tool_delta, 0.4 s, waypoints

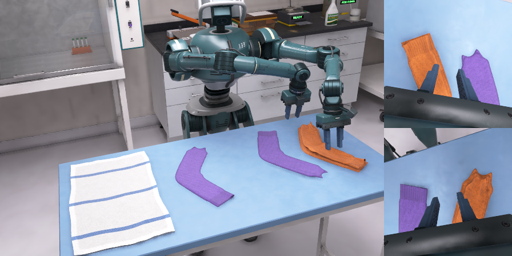R 388 724 1501, -5 98 19, 97 0 26, 36. L 474 720 1226, 6 98 -20, -96 1 -26, 37. Base. Camera 1648, -2 45 89, 100 5 0

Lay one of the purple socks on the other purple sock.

R500500500500500499500 L500500500500500499500 B498451499
